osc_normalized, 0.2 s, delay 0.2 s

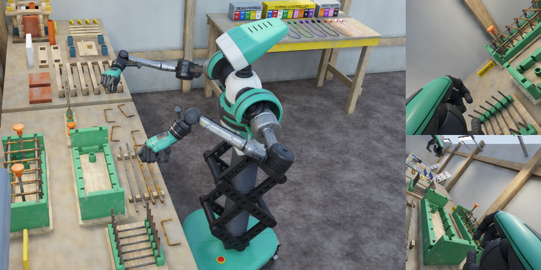R 577 -302 240, 25 51 -82, 37 74 57, 9, tips 18 30 106, 18 64 108, 6 43 74, -10 40 66, -21 39 60. L 487 394 333, 12 9 -99, -99 -3 -13, 15, tips 17 -25 106, 17 -68 108, 6 -44 74, -10 -40 66, -21 -39 59. Base. Camera 696 1618 1284, -25 -80 -55, -97 25 7

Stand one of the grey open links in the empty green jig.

[0.000, 0.000, 0.000, 0.000, 0.000, 0.000, 0.81, 0.000, 0.000, 0.000, 0.000, 0.000, 0.000, 0.000, 0.000, 0.000, 0.000, 0.000, 0.000, 0.000, 0.000, 0.000, 0.022, -0.015, -0.099, -0.022, -0.026, 0.011, 0.67, 0.000, 0.000, 0.000, 0.000, 0.000, 0.000, 0.000, 0.000, 0.000, 0.000, 0.000, 0.000, 0.000, 0.000, 0.000, 0.000, 0.000, 0.000]
